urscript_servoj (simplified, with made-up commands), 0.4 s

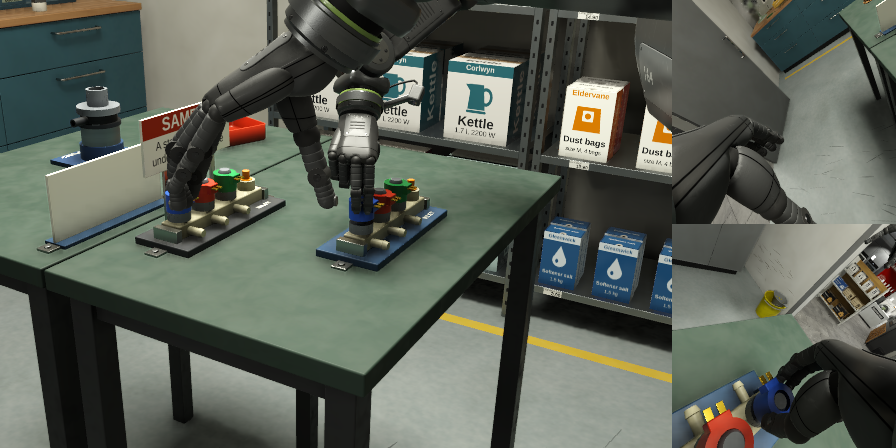R joints 89 54 -112 105 115 -41 -56, 449 -151 80, 0 1 -100, 3 100 1, 27, tips 13 18 104, 20 57 105, 6 58 105, -8 36 47, -19 35 43. L joints 126 76 -121 116 74 -62 45, 505 332 261, 0 0 -100, -100 0 0, 81, tips 13 10 103, 18 -89 104, 3 -90 105, -11 -90 102, -24 -88 86. Torso joints 787. Base. Camera 410 848 447, 7 -93 -37, -100 -8 2
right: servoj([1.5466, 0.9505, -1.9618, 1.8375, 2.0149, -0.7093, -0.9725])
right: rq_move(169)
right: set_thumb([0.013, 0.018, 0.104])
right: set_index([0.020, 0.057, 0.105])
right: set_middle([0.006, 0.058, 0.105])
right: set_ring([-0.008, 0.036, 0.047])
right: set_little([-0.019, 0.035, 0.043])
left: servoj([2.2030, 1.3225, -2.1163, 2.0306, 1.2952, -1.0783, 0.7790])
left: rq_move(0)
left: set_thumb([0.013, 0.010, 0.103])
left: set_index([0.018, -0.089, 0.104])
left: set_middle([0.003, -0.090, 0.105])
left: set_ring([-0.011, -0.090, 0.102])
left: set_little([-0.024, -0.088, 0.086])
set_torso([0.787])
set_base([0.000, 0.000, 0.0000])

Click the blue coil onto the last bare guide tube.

right: servoj([1.5045, 0.9362, -1.9599, 1.8087, 2.0102, -0.6874, -0.9993])
right: rq_move(216)
right: set_thumb([0.013, 0.031, 0.101])
right: set_index([0.019, 0.053, 0.104])
right: set_middle([0.005, 0.050, 0.103])
right: set_ring([-0.009, 0.036, 0.047])
right: set_little([-0.019, 0.035, 0.042])
left: servoj([2.2007, 1.3176, -2.1168, 2.0255, 1.2966, -1.0759, 0.7788])
set_base([0.000, 0.000, 0.0002])
